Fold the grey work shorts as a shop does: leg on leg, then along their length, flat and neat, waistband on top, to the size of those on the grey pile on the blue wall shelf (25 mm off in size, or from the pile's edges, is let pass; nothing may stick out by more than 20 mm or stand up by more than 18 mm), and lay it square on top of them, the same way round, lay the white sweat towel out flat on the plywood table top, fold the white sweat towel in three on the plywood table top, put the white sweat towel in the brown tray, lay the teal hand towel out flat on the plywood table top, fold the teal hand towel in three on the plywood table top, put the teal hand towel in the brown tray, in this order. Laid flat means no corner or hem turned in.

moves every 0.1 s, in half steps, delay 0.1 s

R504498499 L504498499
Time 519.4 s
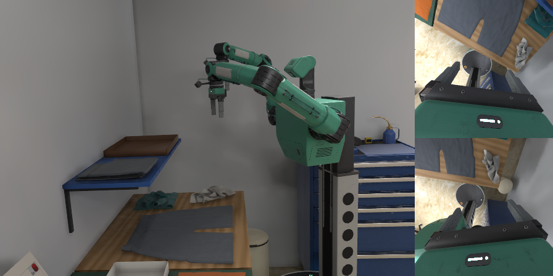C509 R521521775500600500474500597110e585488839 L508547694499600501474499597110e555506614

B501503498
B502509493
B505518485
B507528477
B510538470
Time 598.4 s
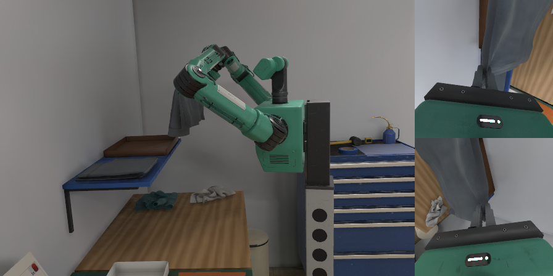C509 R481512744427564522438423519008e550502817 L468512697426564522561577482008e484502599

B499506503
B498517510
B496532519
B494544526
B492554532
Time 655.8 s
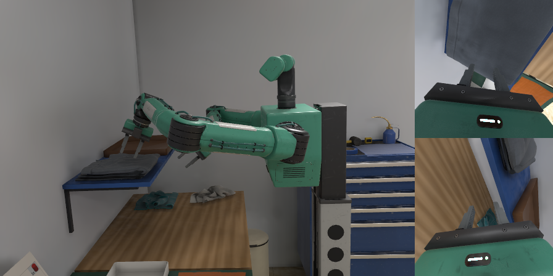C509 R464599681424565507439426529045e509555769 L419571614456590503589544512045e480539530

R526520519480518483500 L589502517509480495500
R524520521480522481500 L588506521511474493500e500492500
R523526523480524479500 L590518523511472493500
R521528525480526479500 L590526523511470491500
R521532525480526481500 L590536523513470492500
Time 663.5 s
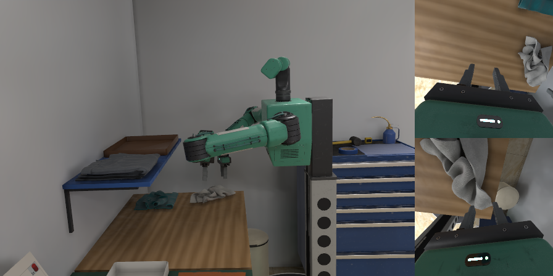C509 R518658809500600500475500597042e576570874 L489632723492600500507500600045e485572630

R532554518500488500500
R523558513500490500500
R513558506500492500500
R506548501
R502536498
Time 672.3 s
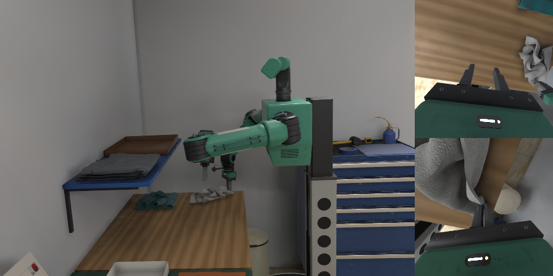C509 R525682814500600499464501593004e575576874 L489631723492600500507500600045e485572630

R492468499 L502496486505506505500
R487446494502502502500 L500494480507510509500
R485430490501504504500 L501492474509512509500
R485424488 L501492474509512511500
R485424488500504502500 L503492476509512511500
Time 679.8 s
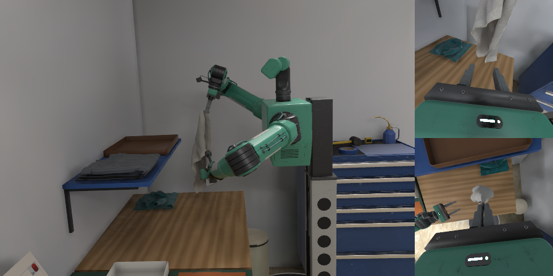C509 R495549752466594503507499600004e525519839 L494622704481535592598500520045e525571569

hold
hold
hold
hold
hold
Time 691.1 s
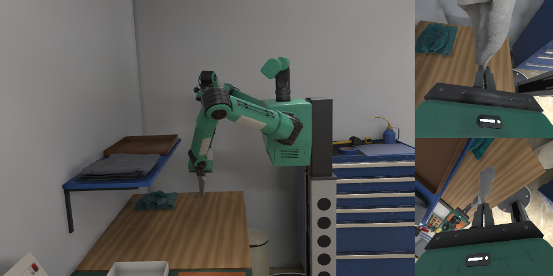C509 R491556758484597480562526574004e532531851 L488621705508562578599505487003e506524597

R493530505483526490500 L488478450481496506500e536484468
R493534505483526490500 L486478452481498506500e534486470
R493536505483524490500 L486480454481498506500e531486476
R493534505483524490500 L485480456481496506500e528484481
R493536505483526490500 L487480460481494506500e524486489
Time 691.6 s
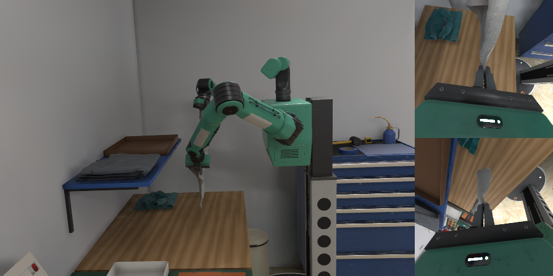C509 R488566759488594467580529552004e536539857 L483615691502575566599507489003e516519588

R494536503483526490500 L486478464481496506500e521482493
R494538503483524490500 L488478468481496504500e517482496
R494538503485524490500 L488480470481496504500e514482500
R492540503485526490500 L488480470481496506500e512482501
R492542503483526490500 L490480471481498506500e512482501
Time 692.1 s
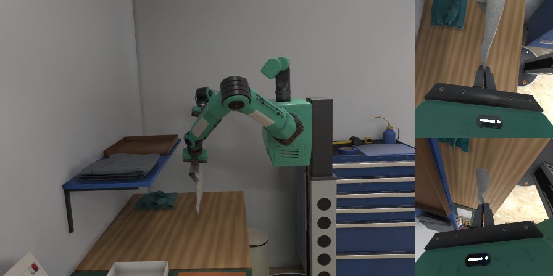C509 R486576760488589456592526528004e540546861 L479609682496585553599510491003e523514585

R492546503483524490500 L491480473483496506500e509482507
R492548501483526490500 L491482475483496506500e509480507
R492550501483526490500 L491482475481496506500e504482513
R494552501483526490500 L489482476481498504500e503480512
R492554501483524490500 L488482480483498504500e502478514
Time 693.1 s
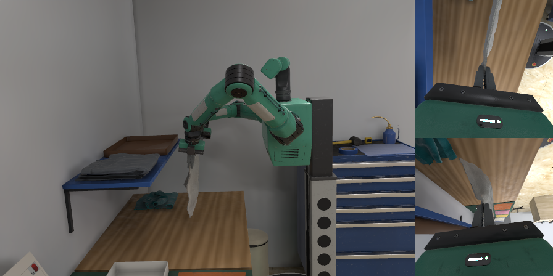C509 R481601761480577439598512483004e550560867 L474602672486595527598516493003e527504589

R502498498
hold
hold
hold
hold
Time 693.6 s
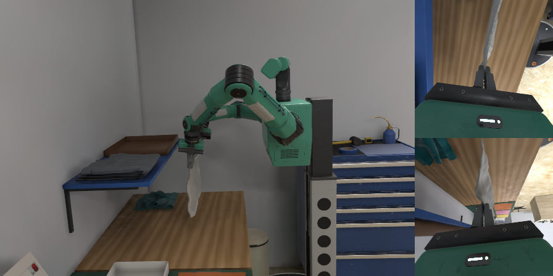C509 R480602761480577440598512483004e550560867 L473602671487596526599516493003e527504589

hold
hold
hold
hold
hold
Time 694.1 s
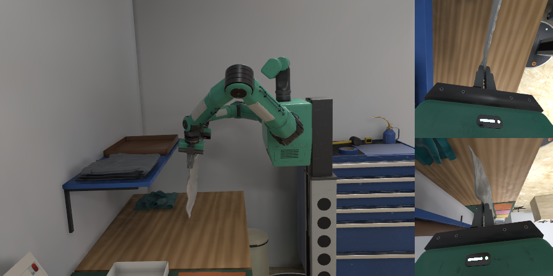C509 R480602761480577440598512483004e550560867 L473602671487596526599516493003e527504589

hold
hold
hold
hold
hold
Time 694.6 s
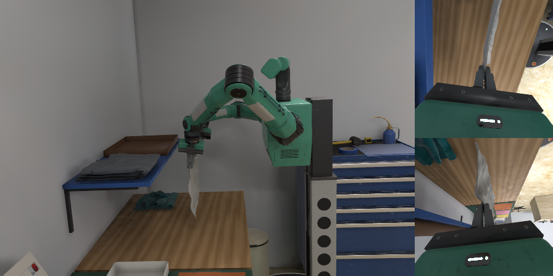C509 R480602761480577440598512483004e550560867 L473602671487596526599516493003e527504589

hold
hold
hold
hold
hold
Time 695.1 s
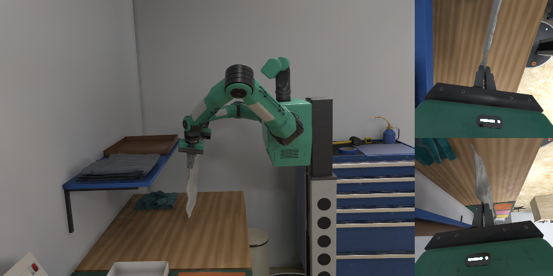C509 R480602761480577440598512483004e550560867 L473602671487596526599516493003e527504589

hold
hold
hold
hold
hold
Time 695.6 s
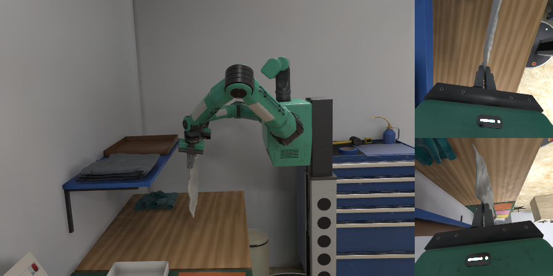C509 R480602761480577440598512483004e550560867 L473602671487596526599516493003e527504589

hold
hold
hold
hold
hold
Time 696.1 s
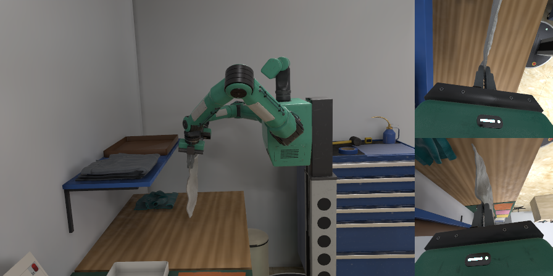C509 R480602761480577440598512483004e550560867 L473602671487596526599516493003e527504589

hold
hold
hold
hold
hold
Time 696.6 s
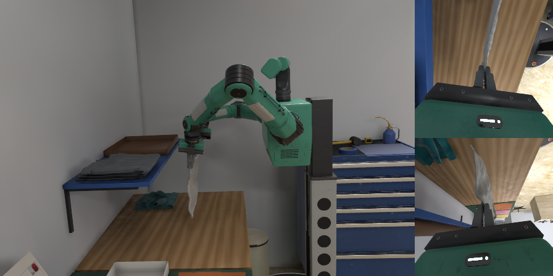C509 R480602761480577440598512483004e550560867 L473602671487596526599516493003e527504589

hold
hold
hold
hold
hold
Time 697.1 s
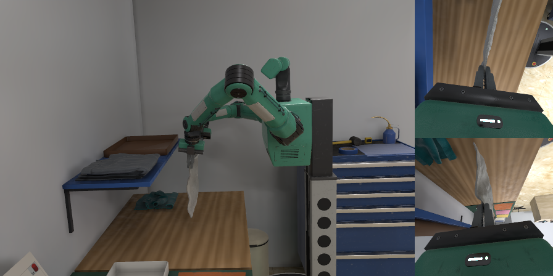C509 R480602761480577440598512483004e550560867 L473602671487596526599516493003e527504589

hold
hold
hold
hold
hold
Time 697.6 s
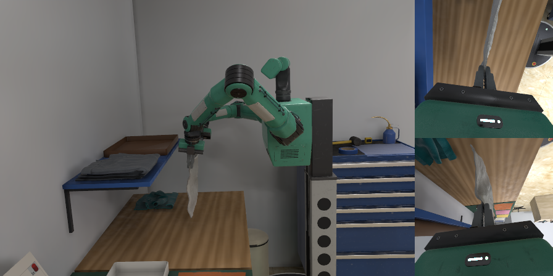C509 R480602761480577440598512483004e550560867 L473602671487596526599516493003e527504589

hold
Le495514491
Le491538475
Le488560464
Le487570462
Le488570464
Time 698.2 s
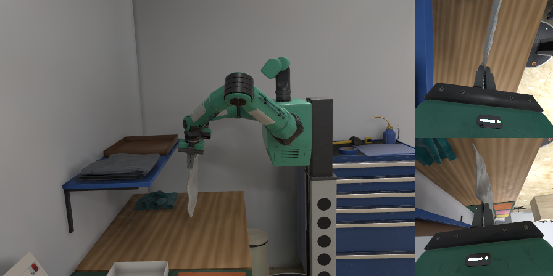C509 R480602761480577440598512483004e550560867 L474602671487596526599515493003e526511584

Le488568470
L504498500e489568472
Le489566476
Le488564484
Le490562485
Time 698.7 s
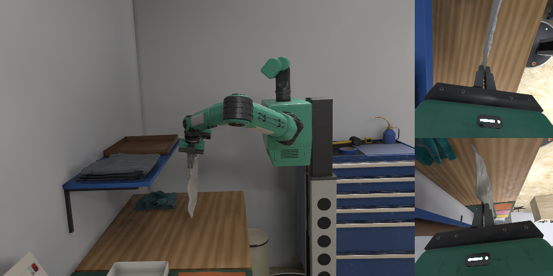C509 R480602761480577440598512483004e550560867 L474602671487596526599515493003e523529576

Le492564485
Le491562489
Le491560493
Le490556497
Le490554501
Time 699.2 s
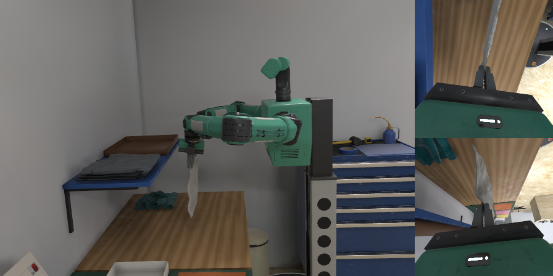C509 R480602761480577440598512483004e550560867 L474602671487596526599515493003e521545573

Le492556499
Le492560501
Le490558503
Re496502500 Le491558507
L502498500500502502500e491558511
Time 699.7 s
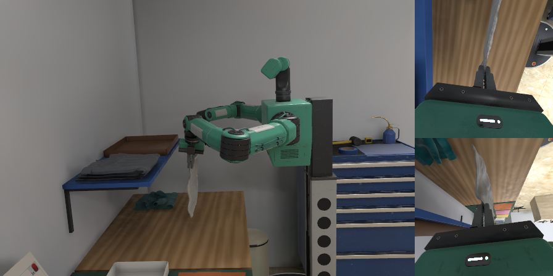C509 R480602761480577440598512483004e550560867 L474602671487596526599515493003e520559573

Le493560509
L502500500e492562513
L502500500e492564517
Le491564521
Le491566525
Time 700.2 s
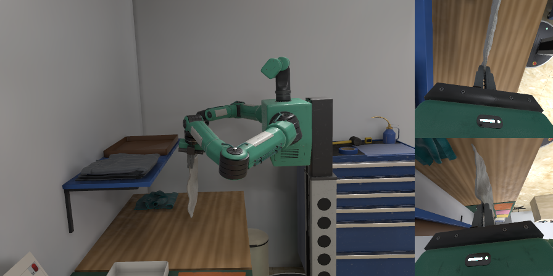C509 R480602761480577440598512483004e550560867 L474602671487596526598516492003e518575575

Le493568525
Le492568531
Le491568537
Le491572543
R502498500 L500498500e493564541
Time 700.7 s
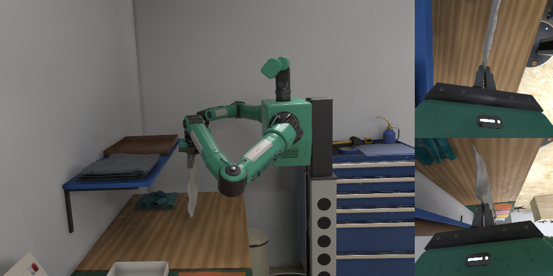C509 R480602761480577440598512483004e550560867 L474602671487596526598516493003e516593583

R496498501503498506500 L496500500501500506500e499538526
R490500503506494513500 L490500499504502513500e510518503
R484504502512492520500 L484502498506502517500
R479506504515490524500 L480504498507504521500
R477508505515490526500 L478508499509504523500
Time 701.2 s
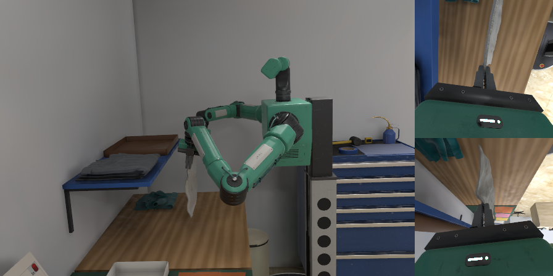C509 R478602762475578443597523489004e549560867 L471602671479593529597525492003e518602587

R477512505515490526500 L478512499509504521500
R479514504515488526500e489498495 L478516499509502521500
R477516503515488528500e490500497 L476518499509502523500
R477518503515488528500e490504497 L478520499509504523500
R477520503515490526500 L478520499509504523500
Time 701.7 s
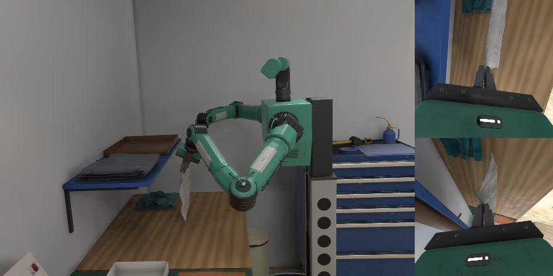C509 R472606763464579450590543502004e547560866 L465606671464586537590542492003e526606582

R477522503515490526500 L478522501509504521500
R475524503515490526500 L476526501509504521500
R473532503515488526500 L474536501509502521500
R471540503515488526500 L472542501509502523500
R473546503515490526500 L476546501507504523500
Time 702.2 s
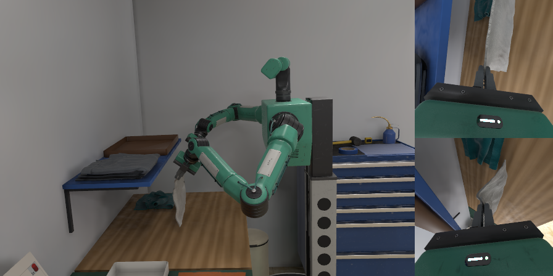C509 R464614764449575456575563520004e544563865 L457614671448573546579561493003e536612579

R484546502513490524500 L484546502508504519500
R502540500508494515500 L502540500504502513500
R522534499503498508500e506516501 L520534498
R540530499 L541530497
R551528498 L551530496
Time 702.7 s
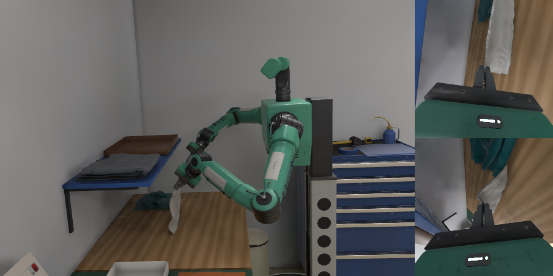C509 R464625764441570459564571529004e544569864 L457625671441564549571570494003e546618577

R553530496 L553530496
R551532496 L551532496e541496481
R547534498 L547534496
R543534497 L543534497
R541534497 L543534497
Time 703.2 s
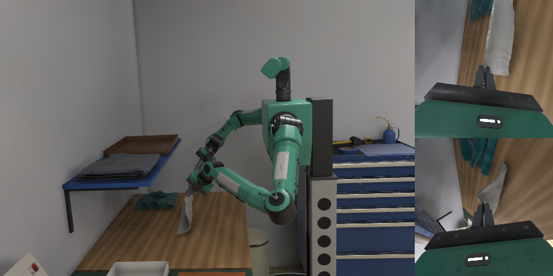C509 R477634763442570459564571529004e550574866 L469634670441564549571570494003e558617572

R541534497 L541536497
R540536499e512516501 L541538497
R541536497 L541536497
R539536497 L541536497e537496490
R539536497 L541536497
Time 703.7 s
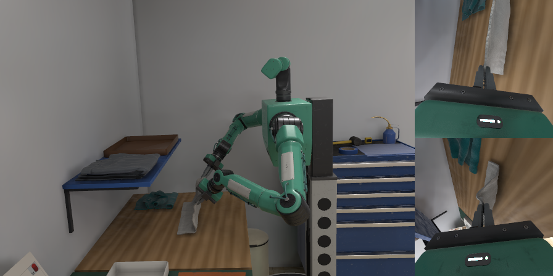C509 R487644762442570459565571529004e554579867 L480644670441564549572570494003e568618570

R540536499502498500500 L541538497
R540538499502496502500 L539538497
R539536497504492502500 L539536497
R539536497504490502500 L539536497e548512506
R539538497504490502500 L541538497e559520515
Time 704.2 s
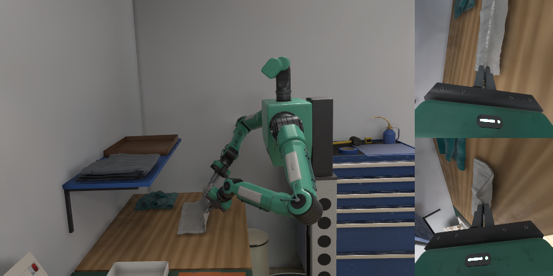C509 R497654761443570458563571533004e558585867 L490654669441564549572570494003e579618569

R538538499503490504500 L541538497e564526522
R538536499505488505500 L541538497e566524524
R540538499506488503500 L538538499e565524526
R539536497506488503500 L538536499e567520528
R539536497503490504500 L541536497502500500500e569516531
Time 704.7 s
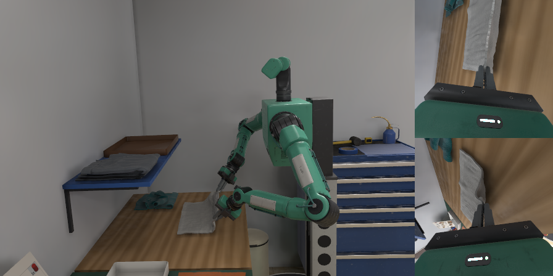C509 R507664761445571455557571542004e562589867 L500665668441564549572570494003e595623574

R541534497502492502500 L543534497e569512531
R543534497 L543534497e567510530
R543534497502498500500 L543534497e565506532
R541532497e531528498 L541532497e561502532
R534524498e532526498 L535524496e549500526
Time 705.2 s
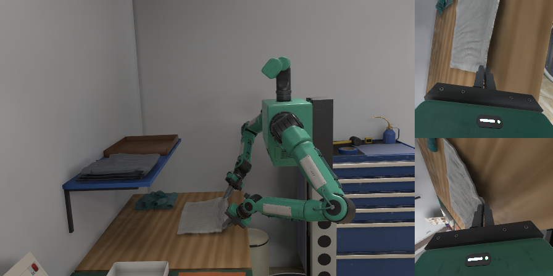C509 R518674760446571454554571546004e566594867 L511674668442564550572570495003e613626582

R526516499e526518499 L527516497e534500518
R512506499 L512508497
L504502500
hold
hold
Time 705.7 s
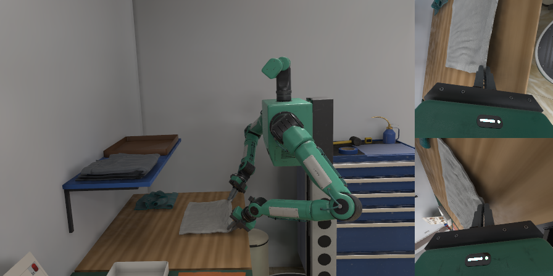C509 R522677760446571454554571546004e572598867 L515677667441564550572570495003e621626586

hold
R506504501 L502502498
R508508503 L504508497e509502509
R506506503 Le511504509
hold
hold
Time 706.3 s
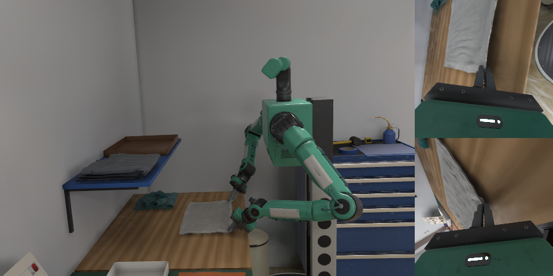C509 R523678760447571454554571546004e572599866 L515678667441564550572570495003e622626587

hold
hold
R502498498500500502520 L502498500500500500521
R502496498 L502496500e509504511
R500494498500500500500 L504500499e514506518
L510504499e516506516
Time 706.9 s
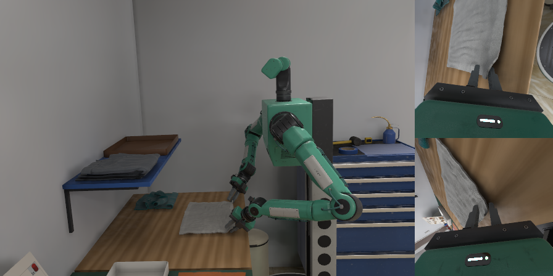C509 R522678760446570454553571546024e572599866 L514677667441563550571571495022e622627588

R502494498 L508504499e512506514
L508502499e510506513
R500496500 L506502499e507504509
hold
hold
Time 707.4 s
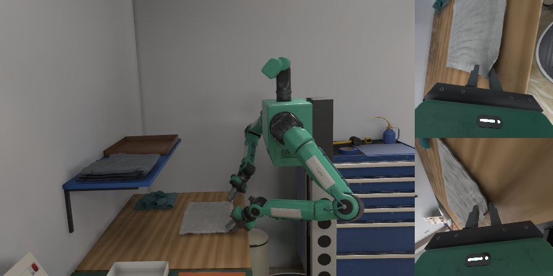C509 R522677760446571454554571546024e572598867 L515677667441564549571570495023e625628592

R502498498
hold
hold
R502498498
hold
hold
R502498498
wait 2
R511498509 L515502494
R522498521 L528500487e526480499
R529494530 L537498480e540474503
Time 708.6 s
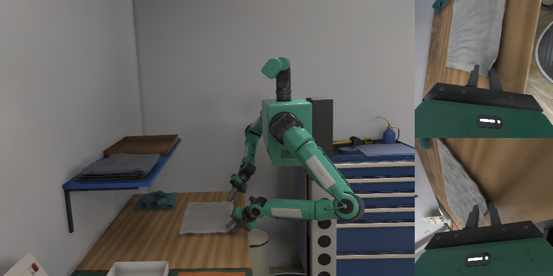C509 R524677761446571454554571546024e573598867 L516677666441564550571570495023e626628591

R530492532 L537494478e537470496
R521490529502500498500 L526490481500500498500
R509488523507498495500 L516488486499500496500
R502482518511496489500 L509482489497498490500
R500474516518496486500 L503472490496496485500
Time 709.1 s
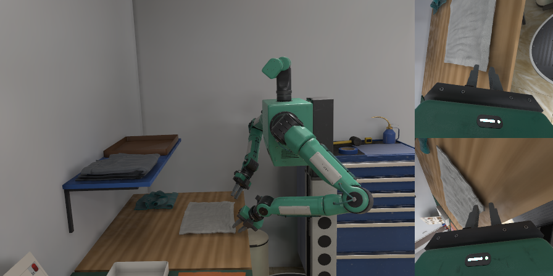C509 R529675769449573455555568549024e579590871 L523675662443566549573568494024e633621590

R500464514520496482500 L499464490494496481500
R501458510520494482500 L497458492494498481500
R501460506516494486500 L495462493496498485500e471510488
R500468504511496489500 L495468495497498490500e475508489
R500482502507498495500 L498482498e485504492
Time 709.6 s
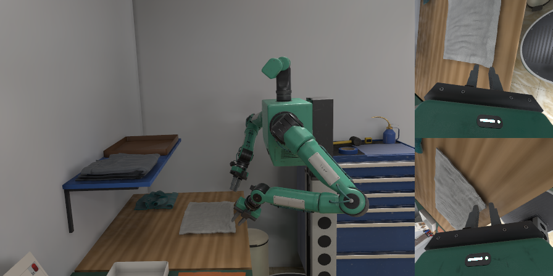C509 R528665772461586466561552560024e575583872 L522666660452575544582556494024e629623589

hold
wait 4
R500500500
hold
hold
hold
